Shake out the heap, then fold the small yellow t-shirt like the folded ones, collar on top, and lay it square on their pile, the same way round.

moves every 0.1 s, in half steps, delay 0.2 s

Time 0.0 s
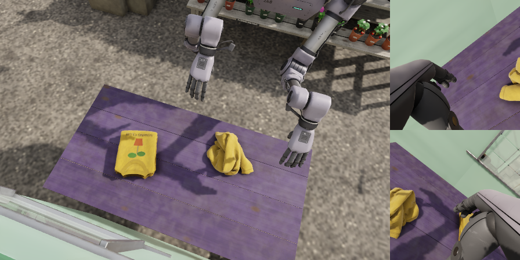C566 R511708391500600500467500405096t515488623i526605624m505606625r484606622l460602603e503722463 L593730332500600500533500594096t515512623i526395624m505394625r484394622l460398603e611721422

hold
B500495500
B500481500
B500465500
B500455500
B500453499
B500462499
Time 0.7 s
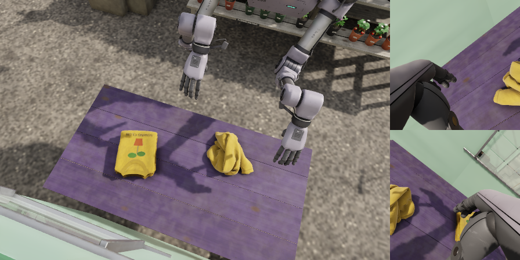C566 R500708395500600500467500405096t515488623i526605624m505606625r484606622l460602603e492722467 L582730336500600500533500594096t515512623i526395624m505394625r484394622l460398603e600721426

B500479500
hold
hold
hold
hold
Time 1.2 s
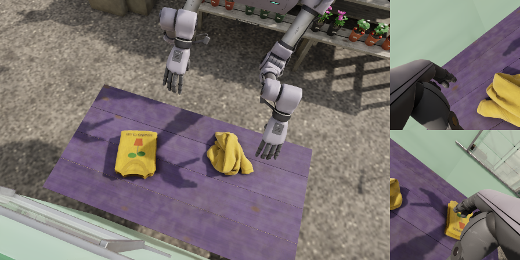C566 R489708399500600500467500406096t515488623i526605624m505606625r484606622l460602603e481722471 L571730339500600500533500594096t515512623i526395624m505394625r484394622l460398603e589721430

hold
hold
L500502500
L497516501500506500500t500497501i500503501m500504500r500504500l501503501
L495532502500514500500t500493501i499507501m500507500r501507500l501505503
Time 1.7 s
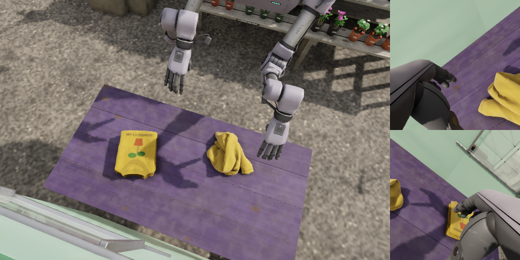C566 R490708398500600500467500406096t515488623i526605624m505606625r484606622l460602603e482722470 L572730339500600500533500594096t515512623i526395624m505394625r484394622l460398603e590721430

L493546501500520500500t500490501i499510501m500510500r501510500l502507503
L491552501500524500500t500489500i499510500m500511500r501510500l501506503
L490560502500528500500t500490500i499510500m500511500r501511500l501505502
L490564502500528500500t500490500i499510500m500511500r501511500l501506502
L490564502500528500500t500489500i499510500m500511500r501511500l502508502
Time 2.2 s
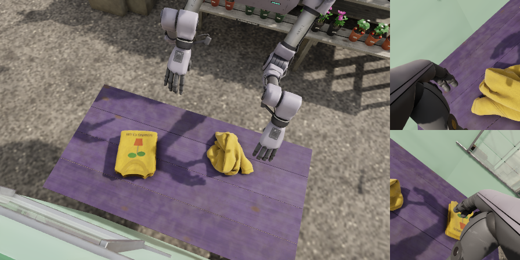C566 R490708398500600500467500406096t515488623i526605624m505606625r484606622l460602603e482722470 L570742339500600500550500587075t515498624i525408626m505408625r485408622l462406607e595725432

L490564502499528502500t500488500i499510500m500511500r501511500l502509502
L491562501499528502500t500497500i500501500m500501500r500505500l502508501
L491558501500526500500t501484498i499507499m500504499r500505500l502508500
L493548501500522500500t499500500i500502500m500502500r500502500l500501500
L493538501499518502500t500498500i500505500m500505500r500503500l500502500
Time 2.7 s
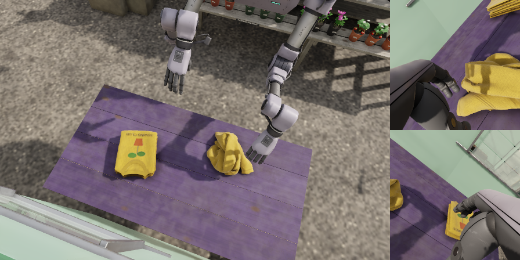C566 R490708398500600500467500406096t515488623i526605624m505606625r484606622l460602603e482722470 L568757340500600500568500573053t515487624i524419626m505419625r486420622l465418610e600727432

L497522501t500493499i500505499l501503500
Lt501478496i499511498m500505499l501504500
L500502500500500500500t500499500i500501500m500501500l500501500
Lt500509501i500496501l500501500
hold
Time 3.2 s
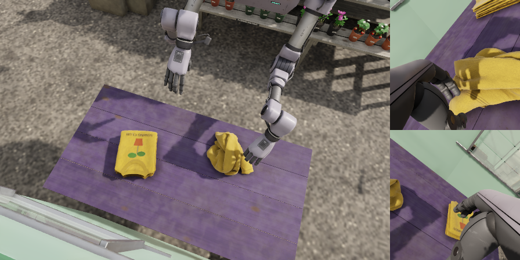C566 R490708398500600500467500406096t515488623i526605624m505606625r484606622l460602603e482722470 L567763340500600500575500566027t516469622i523430624m505425625r487423622l466423610e602727432

L500498500
hold
Ll500499500
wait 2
L500512496
L501524492
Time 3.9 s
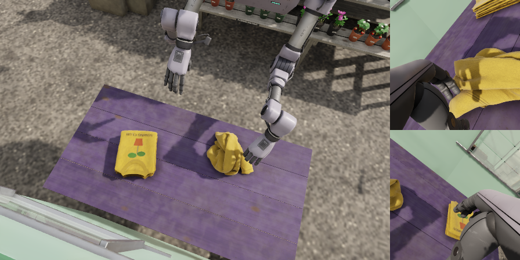C566 R490708398500600500467500406096t515488623i526605624m505606625r484606622l460602603e482722470 L567763340500600500575500566043t515483624i523424625m505424625r487423622l466423610e602727432

L502536490
L502540490
L500542494
L500540496
L499538497
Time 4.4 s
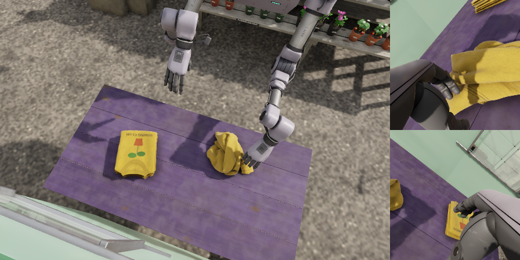C566 R490708398500600500467500406096t515488623i526605624m505606625r484606622l460602603e482722470 L567771338500600500576500566043t515483624i523424625m505424625r487423622l466423610e603727430

L500532500
L500516500
L500506500
hold
hold
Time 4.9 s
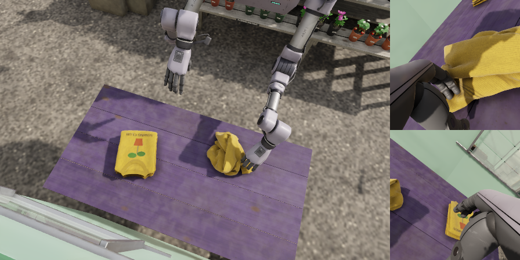C566 R490708398500600500467500406096t515488623i526605624m505606625r484606622l460602603e482722470 L567779338500600500576500566043t515483624i523424625m505424625r487423622l466423610e604727430

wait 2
L500502500
L500506500
L500508500
L500510500
L500510500
L500512500
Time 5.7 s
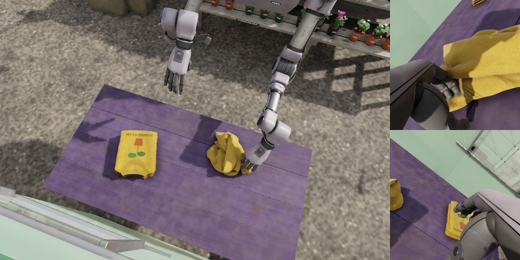C566 R490708398500600500467500406096t515488623i526605624m505606625r484606622l460602603e482722470 L567780338500600500575500566043t515483624i523424625m505424625r487423622l466423610e604727430

L500500500
hold
hold
hold
Lm500499500
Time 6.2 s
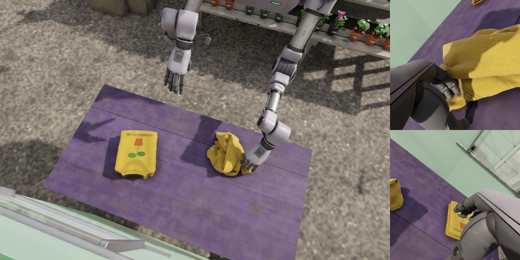C566 R490708398500600500467500406096t515488623i526605624m505606625r484606622l460602603e482722470 L567780337500600500576500566043t515483624i523424625m505424625r487423622l466423610e604727430

Lm500499501
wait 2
L502502501t500499500i500501500m500502500r500502500l500501500
Lt500495501i500505500m500505500r500505500l501504500
Lm500506500
Lt500496500i500505500m500506500r500505500l501504500
Lt500495500i500505500m500506500r500505500l501504500
Lt500495500i500505500m500506500r500505500l501504500
Li500505500m500506500r500505500l501505500
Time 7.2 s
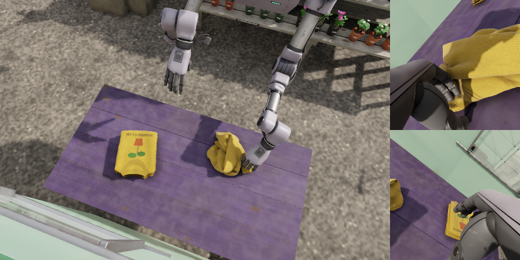C566 R490708398500600500467500406096t515488623i526605624m505606625r484606622l460602603e482722470 L567780337500600500576500566033t515478625i523429625m505430626r487429622l467427610e604727430

Lt500495500i500505500m500506500r500505500l501505500
Lt500495500i500505500m500506500r500505500l501505500
Lt499495500i499505500m500506500r500505500l501506500
Lt499495500i499506500m500506500r500505500l501506500
Lt500495500i499506500m500506500r500505500l501506500
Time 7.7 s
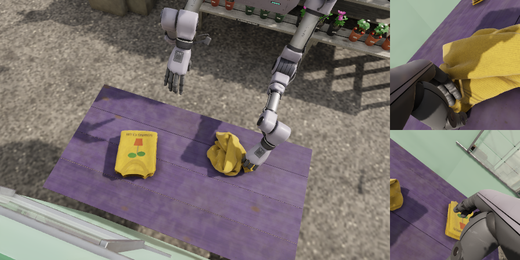C566 R490708398500600500467500406096t515488623i526605624m505606625r484606622l460602603e482722470 L567780337500600500576500566019t516471625i522436626m505438626r488436622l468434610e604727430

Lt500494500i499506500m500506500r500505500l501506500
Lt500494500i499506500m500506500r500505500l501506500
L499504502t500494500i499507500m500506500r500505500l501506500
Lt500494499i499507499m500506499r500505500l501506500
Lt500492499i499508498r500506500l501506500
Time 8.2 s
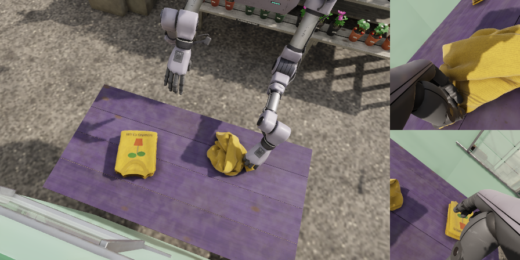C566 R490708398500600500467500406096t515488623i526605624m505606625r484606622l460602603e482722470 L567780337500600500575500566001t515463625i521444626m505448626r489445622l470444610e604727430

Lr501506500
Lt502482493i499511496m500506497
Lt504467484i498520491m500511494
L501506503t507456475i498526487m500515492
hold
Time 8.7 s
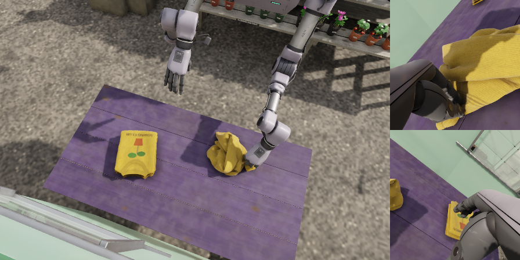C566 R490708398500600500467500406096t515488623i526605624m505606625r484606622l460602603e482722470 L567780337500600500575500566000t514461626i521448626m505450626r489453622l472451610e604727430

L501504503
Lt508460477
hold
hold
hold
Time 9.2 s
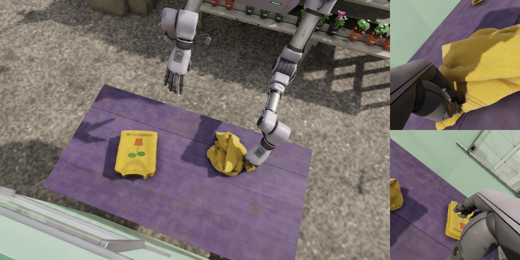C566 R490708398500600500467500406096t515488623i526605624m505606625r484606622l460602603e482722470 L567781337500600500576500566000t512456624i521449626m505451626r489453622l472451610e604727430

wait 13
L502496501
L502488501
L502480501
L502474501t509463478
L503468499
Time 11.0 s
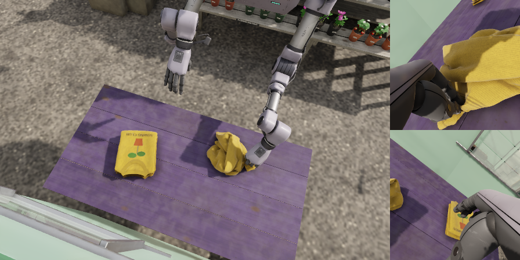C566 R490708398500600500467500406096t515488623i526605624m505606625r484606622l460602603e482722470 L567779338500600500576500566000t512455624i521449626m505450627r489453622l472451610e604727430

L503468499
L504466500
L504466500
L504468500
L503472499
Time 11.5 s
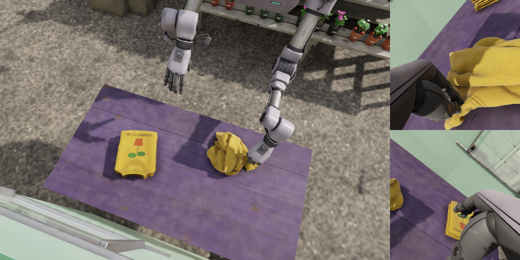C566 R490708398500600500467500406096t515488623i526605624m505606625r484606622l460602603e482722470 L568772338500600500575500566000t512455624i521449626m505450627r489453622l472451610e604727430

L503476499
L502480501
L500488500
hold
L500500500
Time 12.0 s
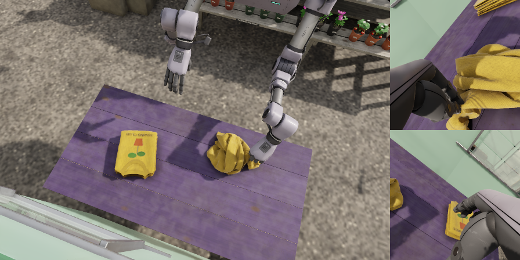C566 R490708398500600500467500406096t515488623i526605624m505606625r484606622l460602603e482722470 L569765338500600500575500566000t512455624i521449626m505450627r489453622l472451610e604727430

hold
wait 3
L500482500499502502500
L499464502497502503500
L497450501496500505500
L497450503496500505500
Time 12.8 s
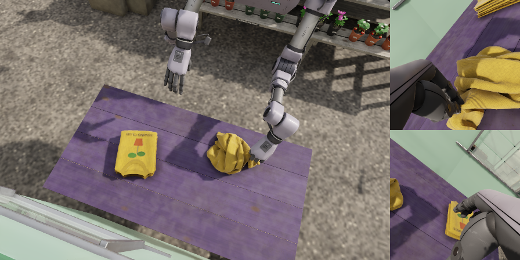C566 R490708398500600500467500406096t515488623i526605624m505606625r484606622l460602603e482722470 L569760338499600499576502565000t512455624i521449626m505450627r489453622l472451610e604727429

L497444501495500507500
L497438501495500507500
L497434501495500507500
L497430501494500508500
L499428502494500508500
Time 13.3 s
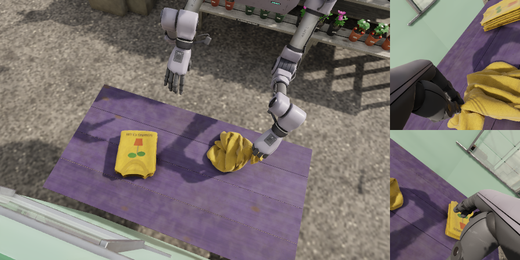C566 R490708398500600500467500406096t515488623i526605624m505606625r484606622l460602603e482722470 L568747338494600495576508565000t512455624i521449626m505450627r489453622l472451610e604727429

L499424502492500508500
L497422501492500508500
L497418501493500510500
L499418502493500510500
L499414502492500510500
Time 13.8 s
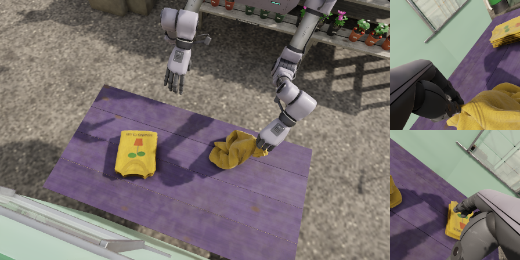C566 R490708398500600500467500406096t515488623i526605624m505606625r484606622l460602603e482722470 L567725338486598488574519564000t512455624i521449626m505450627r489453622l472451610e602724425

L497412501492500510500
L497410501491500511500
L499412502490500513500
L499410502489500515500
L500414500490500513500
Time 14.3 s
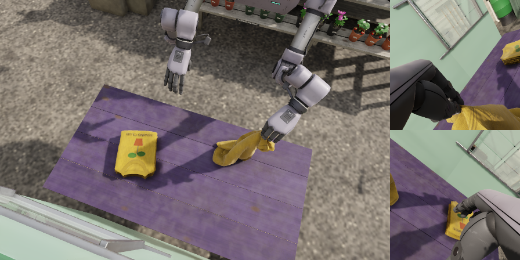C566 R490708398500600500467500406096t515488623i526605624m505606625r484606622l460602603e482722470 L566701338476595479572532562000t512455624i521449626m505450627r489453622l472451610e601719419

L499414497488500512500
L499410497487500514500
L498414499487500514500
L498416499488500512500
L499418497490500513500
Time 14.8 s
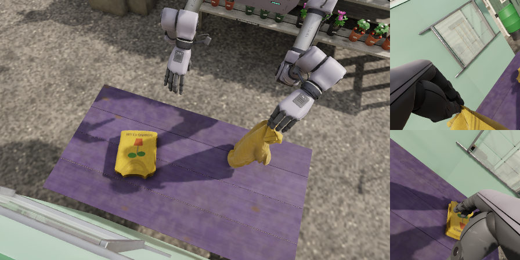C566 R490708398500600500467500406096t515488623i526605624m505606625r484606622l460602603e482722470 L566681338466589471568545558000t512455624i521449626m505450627r489453622l472451610e602714412

L500420496490500513500
L500422496490500513500
L499426497490500513500
L499428497491500511500
L499432497491500511500
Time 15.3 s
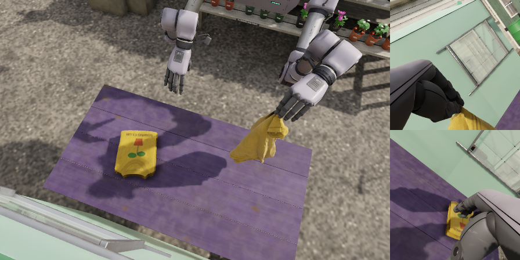C566 R490708398500600500467500406096t515488623i526605624m505606625r484606622l460602603e482722470 L565659337456582463562557554000t512455624i521449626m505450627r489453622l472451610e602706404

L500438496492500510500
L499444497492500510500
L499446497492500510500
L499454497492500508500
L499458497493500506500
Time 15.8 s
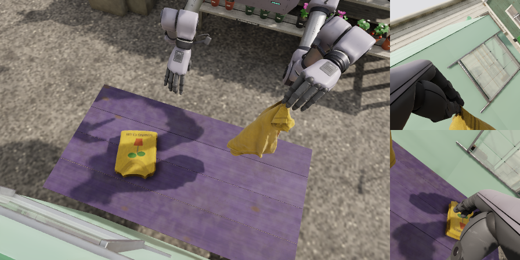C566 R490708398500600500467500406096t515488623i526605624m505606625r484606622l460602603e482722470 L564643336449574457556567549000t512455624i521449626m505450627r489453622l472451610e602698398

L499476497
L500490500499500502500
L500500500
hold
hold
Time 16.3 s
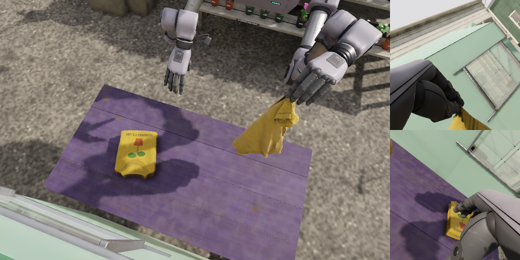C566 R490708398500600500467500406096t515488623i526605624m505606625r484606622l460602603e482722470 L564635335447571454554570546000t512455624i521449626m505450627r489453622l472451610e602694395

hold
hold
hold
hold
hold
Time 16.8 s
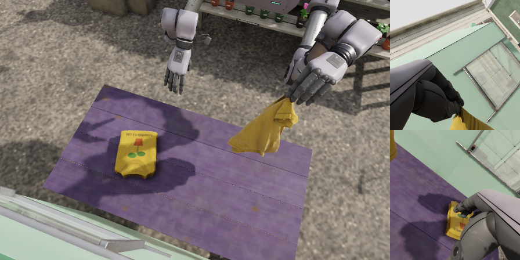C566 R490708398500600500467500406096t515488623i526605624m505606625r484606622l460602603e482722470 L564635335447571454554570546000t512455624i521449626m505450627r489453622l472451610e602694395

hold
hold
hold
hold
hold
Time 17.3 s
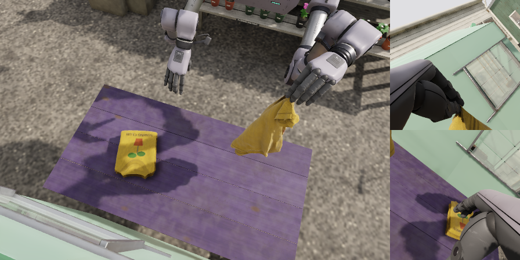C566 R490708398500600500467500406096t515488623i526605624m505606625r484606622l460602603e482722470 L564635335447571454554570546000t512455624i521449626m505450627r489453622l472451610e602694395

hold
hold
hold
hold
hold
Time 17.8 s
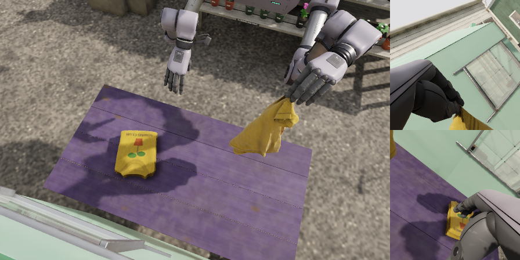C566 R490708398500600500467500406096t515488623i526605624m505606625r484606622l460602603e482722470 L564635335447571454554570546000t512455624i521449626m505450627r489453622l472451610e602694395

hold
hold
hold
hold
hold
